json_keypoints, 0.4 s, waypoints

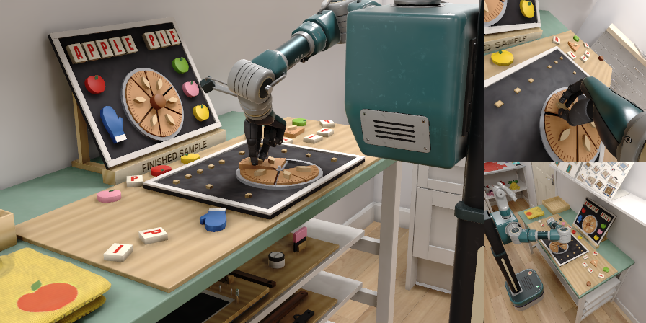R 454 -152 55, 11 0 -99, 22 -97 2, 7, tips 14 37 124, 23 60 125, 6 59 124, -10 43 56, -22 42 51. Base. Camera -315 965 480, 56 -77 -30, -81 -58 -2
{"arm": {"points": [441.4, -152.1, 174.0, 451.0, -138.6, 54.3, 457.1, -165.1, 55.0], "thumb": [14.4, 37.0, 123.9], "index": [22.9, 59.8, 125.0], "middle": [5.6, 58.6, 123.8], "ring": [-10.4, 43.0, 55.6], "little": [-22.0, 41.5, 51.1]}, "base": [0.0, 0.0, 0.000]}

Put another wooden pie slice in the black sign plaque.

{"arm": {"points": [445.6, -151.6, 168.7, 449.0, -142.1, 48.7, 453.5, -161.6, 48.9], "thumb": [16.0, 53.0, 118.0], "index": [21.5, 49.9, 121.3], "middle": [5.5, 54.0, 121.9], "ring": [-10.7, 43.3, 55.3], "little": [-21.2, 40.6, 51.9]}, "base": [0.0, 0.1, 0.000]}
